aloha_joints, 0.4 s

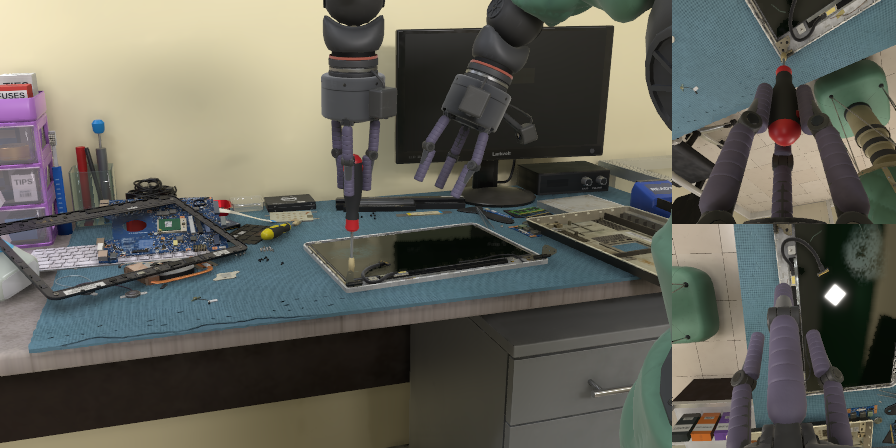R joints -11 63 10 47 6 59 -113, 702 51 150, 1 42 -91, 86 47 23, 51. L joints -1 48 12 60 -24 58 -166, 693 183 159, 8 0 -100, 1 -100 1, 25. Torso joints 204. Camera -185 429 364, 93 -24 -28, -25 -97 -2
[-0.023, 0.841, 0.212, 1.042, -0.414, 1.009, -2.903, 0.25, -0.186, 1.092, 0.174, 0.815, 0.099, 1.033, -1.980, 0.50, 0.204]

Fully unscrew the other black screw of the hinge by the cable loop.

[-0.020, 0.850, 0.213, 1.037, -0.415, 1.004, -2.902, 0.00, -0.186, 1.092, 0.175, 0.815, 0.099, 1.033, -1.980, 0.50, 0.204]
